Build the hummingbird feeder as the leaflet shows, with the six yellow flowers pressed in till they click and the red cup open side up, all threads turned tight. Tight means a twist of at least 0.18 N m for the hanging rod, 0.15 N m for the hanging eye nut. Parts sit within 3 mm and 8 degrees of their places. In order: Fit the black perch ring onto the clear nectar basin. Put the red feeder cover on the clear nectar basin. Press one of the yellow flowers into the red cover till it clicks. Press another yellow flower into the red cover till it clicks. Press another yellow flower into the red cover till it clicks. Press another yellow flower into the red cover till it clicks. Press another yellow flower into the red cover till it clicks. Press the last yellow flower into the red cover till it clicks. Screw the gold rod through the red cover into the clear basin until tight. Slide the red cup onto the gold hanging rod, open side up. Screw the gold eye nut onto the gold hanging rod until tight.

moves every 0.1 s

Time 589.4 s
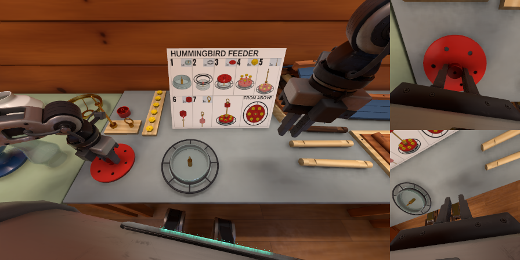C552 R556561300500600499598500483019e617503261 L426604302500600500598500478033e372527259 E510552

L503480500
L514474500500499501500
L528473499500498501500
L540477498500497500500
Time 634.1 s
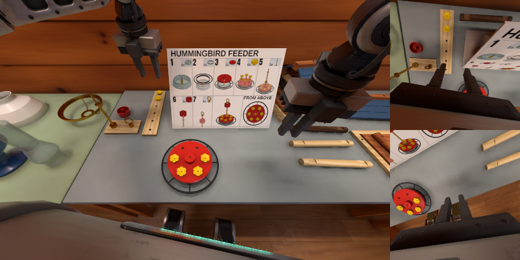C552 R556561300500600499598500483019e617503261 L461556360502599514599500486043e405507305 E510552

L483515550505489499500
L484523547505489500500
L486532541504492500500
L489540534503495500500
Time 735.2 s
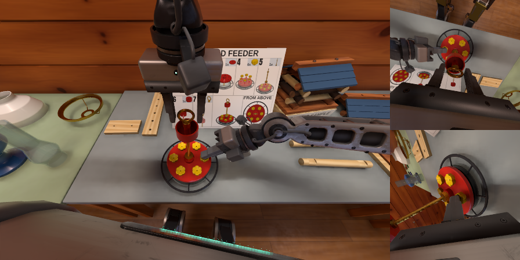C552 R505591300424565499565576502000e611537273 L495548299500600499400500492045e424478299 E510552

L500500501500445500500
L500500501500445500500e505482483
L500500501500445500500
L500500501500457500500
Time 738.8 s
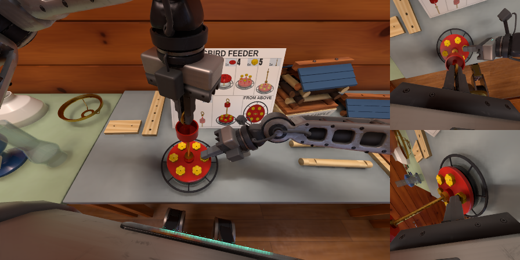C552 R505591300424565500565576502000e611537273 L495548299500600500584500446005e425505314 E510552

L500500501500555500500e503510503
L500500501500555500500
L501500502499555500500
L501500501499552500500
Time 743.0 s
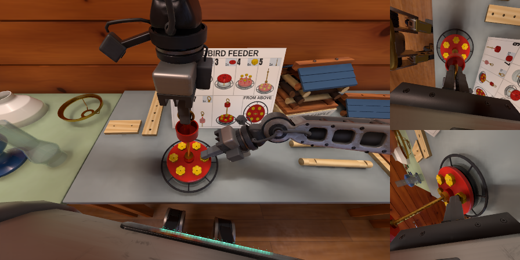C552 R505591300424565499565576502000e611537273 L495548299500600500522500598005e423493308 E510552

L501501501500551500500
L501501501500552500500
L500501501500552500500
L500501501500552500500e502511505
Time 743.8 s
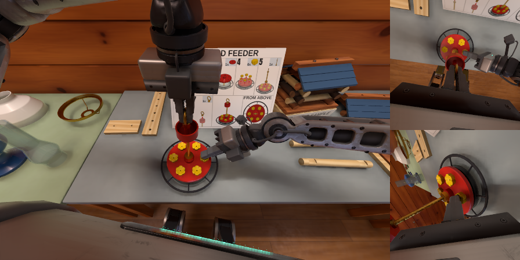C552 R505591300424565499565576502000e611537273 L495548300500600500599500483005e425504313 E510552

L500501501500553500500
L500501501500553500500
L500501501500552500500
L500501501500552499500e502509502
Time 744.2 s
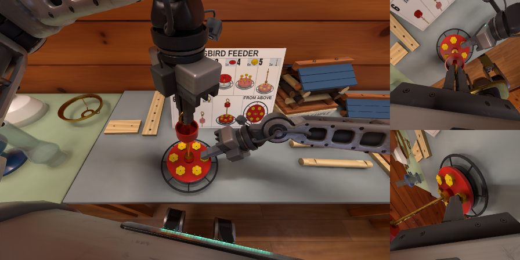C552 R505591300424565499565576502000e611537273 L495548300500600500559500419005e426509315 E510552

L500501501500552499500
L500501501500540500500
L500501501500520500500
hold
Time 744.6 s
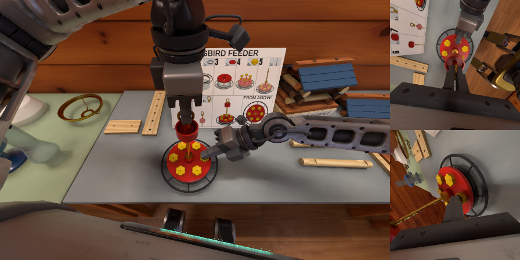C552 R505591300424565499565576502000e611537273 L495548299500600500507500400005e427512316 E510552

hold
L500501501500500500540
hold
hold
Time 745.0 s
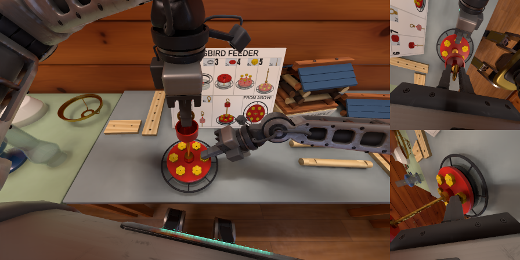C552 R505591300424565499565576502000e611537273 L495548300499600500506500400034e427512316 E510552

hold
L500500500500496499500
L500500500500478500500
L500500501500459500500
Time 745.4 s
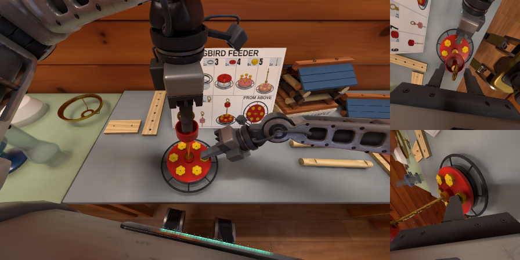C552 R505591300424565499565576502000e611536273 L495548299500600500520500402045e427511315 E510552

L500500501500449500500e496487496
L500500501500447500500
L500500500499446500500
L500500501499446500500
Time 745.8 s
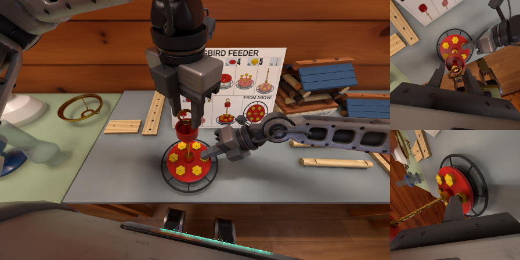C552 R505591300424565499565576502000e611536273 L495548299500600500582500443045e425506314 E510552

L500500501500447500500e497486495
L500500500500447500500
L500500500500447500500
L500501501500447500500
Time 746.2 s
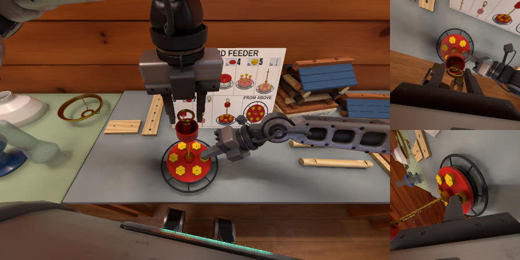C552 R505591300424565499565576502000e611537273 L495548299500600500598500518045e424501312 E510552

L500501501500447500500e498487494
L500500500500447500500
L500500500500447500500
L500500501499447500500e499487494
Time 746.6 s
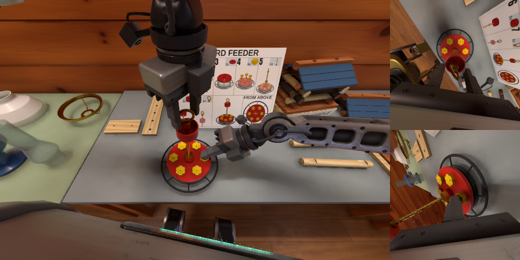C552 R505591300424565499565576502000e611536273 L495548299500600500557500582045e423496310 E510552

L500500501500446500500
L500500501500450500500
L500501500500469500500
L501500501500488500500
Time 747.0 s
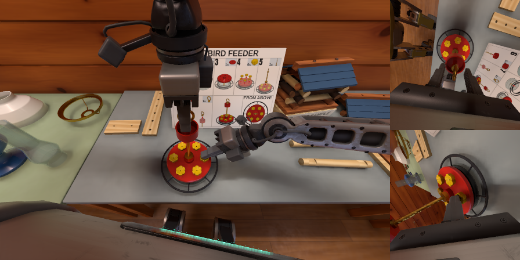C552 R505591300424565499565576502000e611537273 L495548300500600500495500600045e423491307 E510552

hold
hold
L500500501500501500460
L500501501500501500460
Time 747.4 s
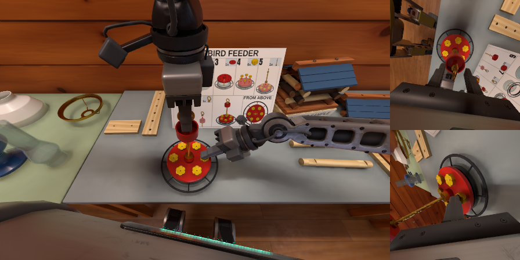C552 R505591300424565499565576502000e611537273 L495548300500600500493500600041e423491307 E510552

L500501500500500500460
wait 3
L500500501
hold
hold
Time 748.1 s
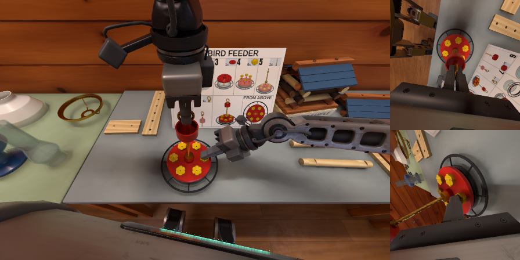C552 R505591300424565499565576502000e611537273 L495548299500600500493500600005e423491307 E510552

L500500501500508500500
L500500501500517500500e500502501
L500500501500520500500
L500500501500520500500
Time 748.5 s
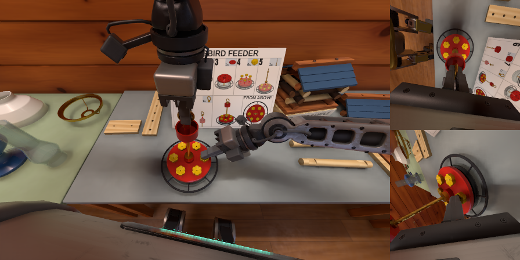C552 R505591300424565499565576502000e611537273 L495548299500600500516500599005e423492308 E510552

L500500501500520500500
L500500501500520500500
L500500501500520500500
L500500501500519500500
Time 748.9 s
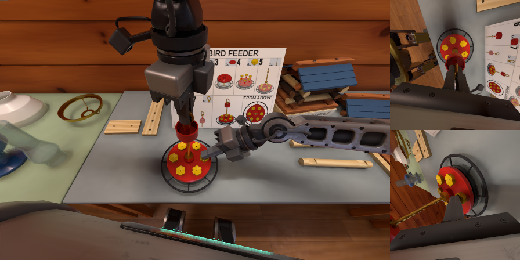C552 R505591300424565499565576502000e611537273 L495548299500600500541500591005e423495309 E510552

L500500501500519500500
L500500501500520500500
L500500501500521500500e500502501
L500500501500520500500
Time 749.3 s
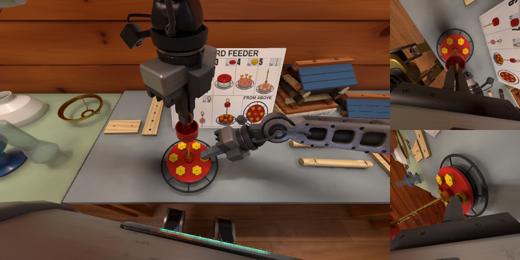C552 R505591300424565499565576502000e611537273 L495548299500600500568500574005e423497310 E510552

L500500501500515500500
L500500501500510500500
L500500501500508500500
L500500501500508500500
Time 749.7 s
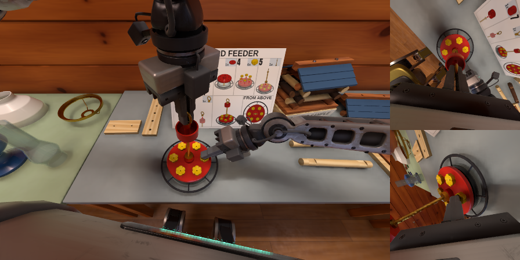C552 R505591300424565499565576502000e611537273 L495548299500600500578500563005e423498310 E510552

R500500501500500500500 L500500501500497500500
hold
hold
hold
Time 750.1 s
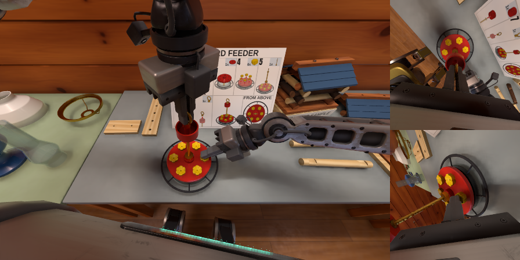C552 R505591300424565500565576502000e611537272 L495548299500600500575500566005e423498310 E510552

hold
R500502499
R500503499 L500500500500500500500
hold
R500504500 L500500500500501500500
L500500500500504500500
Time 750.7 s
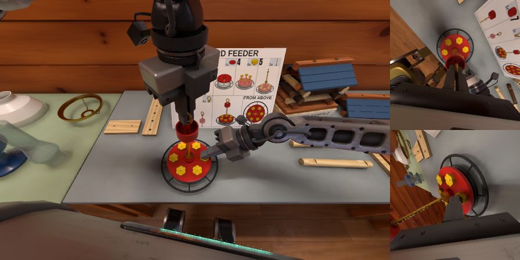C552 R505591300424565500565576502000e611537273 L495548299500600500576500565005e423498310 E510552

L500500500500509500500
L500500500500512500500
L500500500500511500500
L500500500500508500500
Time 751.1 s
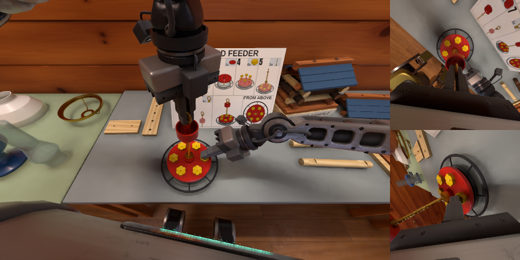C552 R505591300424565500565576502000e611537272 L495548299500600500584500555005e424499311 E510552

hold
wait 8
L500500499
hold
hold
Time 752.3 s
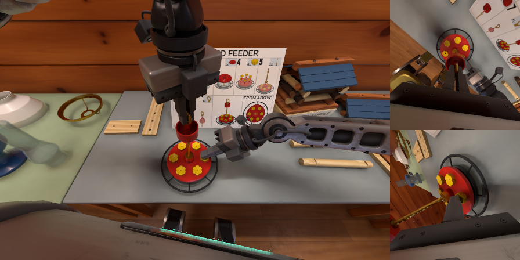C552 R505591300424565499565576502000e611537272 L495548299500600500585500553005e424499311 E510552

R500505500
R500506500 L500500499500502500500
L500500499500508500500
L500500499500515500500
L500500499500518500500
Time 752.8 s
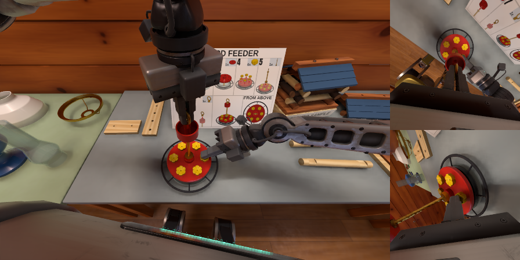C552 R505591300424565500564576502000e611537272 L495548299500600500589500545005e424500311 E510552

L500500499500519500500
L500500499500520500500
L500500499500519500500e500502501
L500500499500513500500
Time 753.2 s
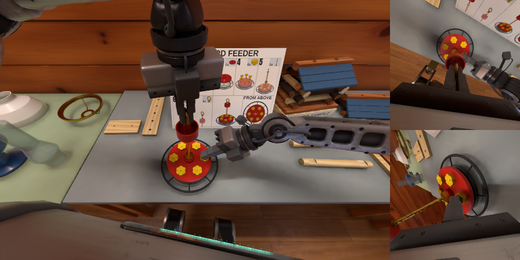C552 R505591300424564500564576502000e611537272 L495548299500600500598500521006e424501312 E510552

hold
hold
hold
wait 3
L500500499500502500540
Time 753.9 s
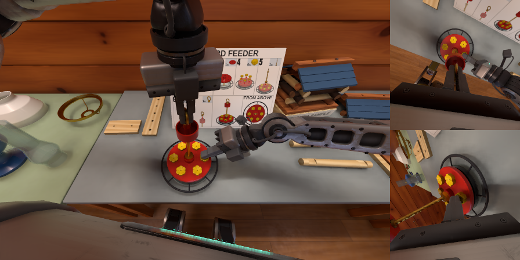C552 R505591300424564500564576502000e611537272 L495548299500600500598500519006e424501312 E510552

hold
hold
hold
hold
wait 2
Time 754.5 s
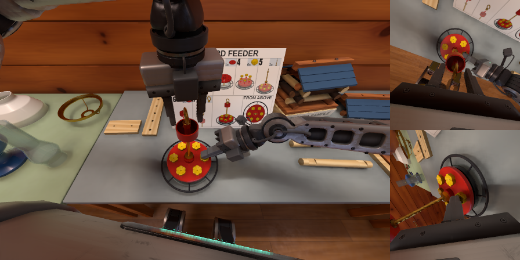C552 R505591300424564500564576502000e611537272 L495548299500600500599500517046e424501312 E510552

hold
L499500502
hold
hold
hold
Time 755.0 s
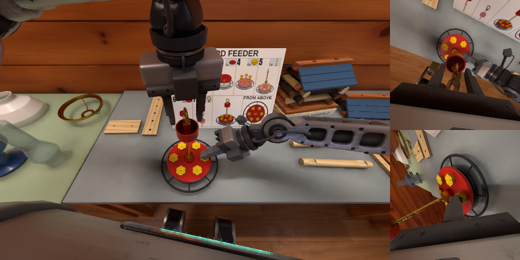C552 R505591300424564500564576502000e611537272 L495548299500600500599500517046e424501312 E510552

R500497499 L500489500
R502487499 L499476501
R509479498 L491466502
R519478497500500500540 L480465503
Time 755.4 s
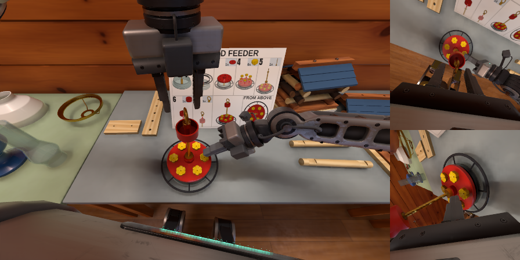C552 R508585299424565499565576502000e613535271 L492538300500600500599500517046e423498310 E510552

R531478495500500500540 L464477506
R540478494500500500531 L452491508e454506480
R542479493 L448498509e450504473
R540481493 L451499508e456506472
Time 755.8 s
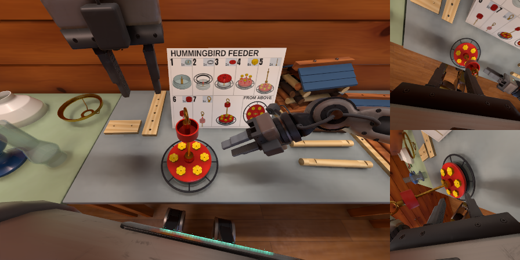C552 R524576297424565500565576502046e622531256 L472533303501600500599499517046e405499302 E510552

R532486494 L462499506e468508478
R521491496 L474500504
R510495498 L487500502
L495500501
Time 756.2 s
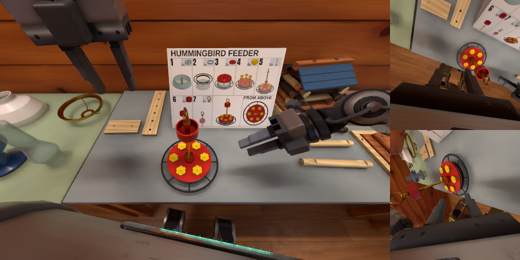C552 R532572295424565500565576502046e626529246 L463533305500600500599500517046e395502295 E510552

hold
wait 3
L501501500
hold
hold
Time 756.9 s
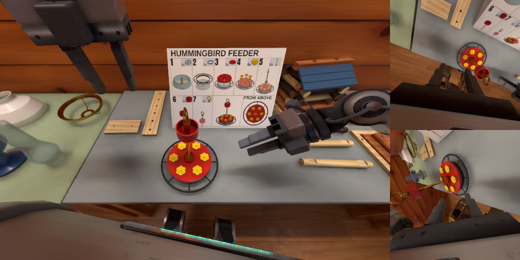C552 R532572295424565499565576502046e626529246 L463533305500600500599500517046e395502295 E510552

hold
hold
hold
hold
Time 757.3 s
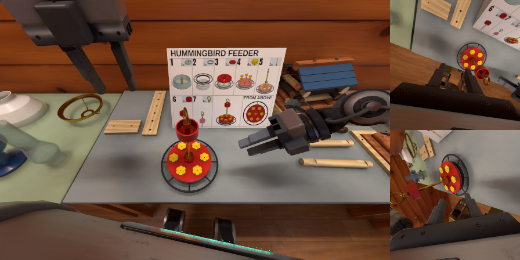C552 R532572295424565499565576502046e626529246 L463533305500600500599500517046e395502295 E510552

hold
hold
hold
hold
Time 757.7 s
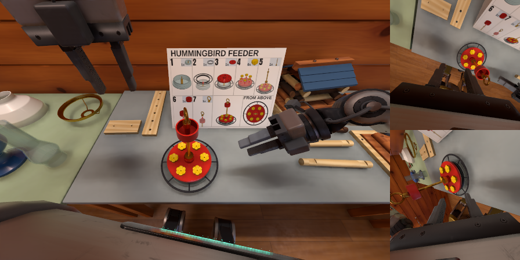C552 R532572295424565499565576502046e626529246 L463533305500600500599500517046e395502295 E510552

done
